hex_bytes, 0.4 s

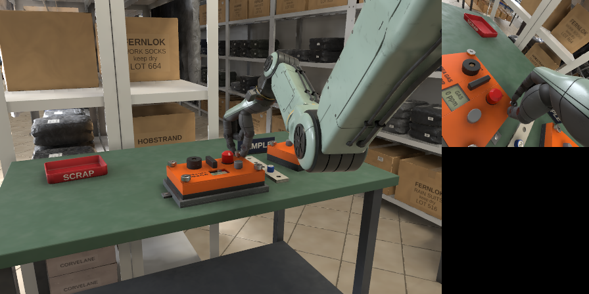R 50 288 954, 0 100 0, -68 0 73, 7, tips 20 38 148, 21 76 151, 7 53 90, -13 49 80. Base. Camera 367, 0 28 96, 100 0 0

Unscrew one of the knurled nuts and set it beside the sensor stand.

800800800800800800FFF80E8977D981E74C7CD80E8017CD8008007CC800800800
